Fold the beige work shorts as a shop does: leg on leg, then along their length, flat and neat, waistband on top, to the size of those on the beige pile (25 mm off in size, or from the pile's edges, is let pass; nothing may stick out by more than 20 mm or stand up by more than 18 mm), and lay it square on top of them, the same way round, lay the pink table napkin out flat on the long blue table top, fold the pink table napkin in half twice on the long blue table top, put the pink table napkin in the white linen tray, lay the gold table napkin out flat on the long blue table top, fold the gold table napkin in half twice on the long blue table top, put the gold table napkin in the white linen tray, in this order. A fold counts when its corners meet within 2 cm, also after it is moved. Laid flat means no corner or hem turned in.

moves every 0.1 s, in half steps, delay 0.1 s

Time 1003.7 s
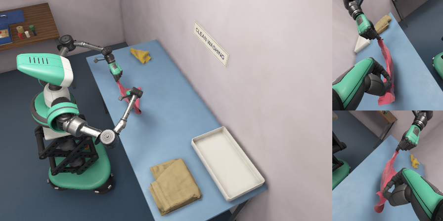C551 R443831540500600500457500590000t516542622i516555624m506545562r490543556l478542551e423804447 L411831596501600500442501582000t513458622i517446624m506455563r490457556l478459551e321788648

R492436499500506500500 L500438506500504500500
R492440497498506500500 L498442504500506500500
R492440497 L498440506500506500500
R490440497500504500500 L496438504
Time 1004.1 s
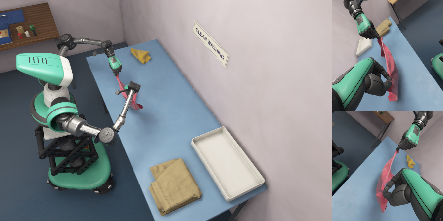C551 R442818540500600500461500592000t516542622i516555624m506545562r490543556l478542551e424799448 L411818597500600500445500584000t512458622i517446624m506455563r490457556l478459551e323785647

R486440495 L492438501500502500500
R482440493500502500500 L488440497500502500500e502478494
R481440491500502500500e500474502 L486442497500504500500e500474494
R479442491500504500500 L484444497
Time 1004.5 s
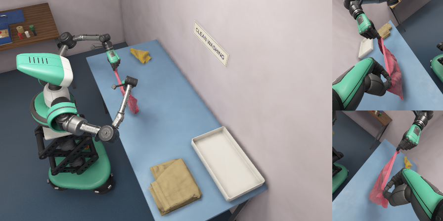C551 R439807539500600500462500593000t516542622i516555624m506545562r490543556l478542551e424795449 L410806597501600500447500585000t512458622i517446624m506455563r490457556l478459551e323781646

R479442489 L482442495500502500500
R475446490500502500500 L480444493500502502500
R475444490500502500500 L479444491
R477450489 L481450491500502500500
